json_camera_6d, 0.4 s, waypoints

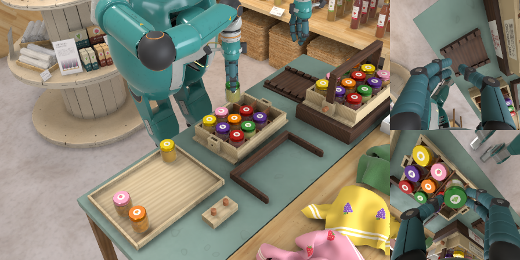R 118 -147 1342, 9 83 55, 2 -56 83, 38, tips 0 -28 145, 12 27 146, -12 26 147. L 359 -315 1475, 8 75 66, 20 63 -75, 12, tips 0 15 146, 12 -14 147, -12 -14 146. Base. Camera 1711, -8 -76 -65
{"right": {"position": [0.118, -0.147, 1.342], "rotation": [-0.996, 0.059, 0.067, 0.023, -0.555, 0.831], "gripper": 0.038, "thumb": [0.000, -0.028, 0.145], "index": [0.012, 0.027, 0.146], "middle": [-0.012, 0.026, 0.147]}, "left": {"position": [0.359, -0.315, 1.475], "rotation": [0.976, -0.190, 0.104, 0.203, 0.632, -0.748], "gripper": 0.012, "thumb": [0.000, 0.015, 0.146], "index": [0.012, -0.014, 0.147], "middle": [-0.012, -0.014, 0.146]}, "base": [0.000, 0.000, 0.000]}

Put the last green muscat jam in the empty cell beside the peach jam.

{"right": {"position": [0.120, -0.133, 1.352], "rotation": [-0.995, 0.066, 0.073, 0.026, -0.541, 0.841], "gripper": 0.023, "thumb": [0.000, -0.002, 0.135], "index": [0.012, 0.006, 0.139], "middle": [-0.012, 0.005, 0.140]}, "left": {"position": [0.359, -0.315, 1.475], "rotation": [0.976, -0.190, 0.104, 0.203, 0.632, -0.748], "gripper": 0.012, "thumb": [0.000, 0.015, 0.146], "index": [0.012, -0.013, 0.147], "middle": [-0.012, -0.013, 0.146]}, "base": [0.000, 0.000, 0.000]}
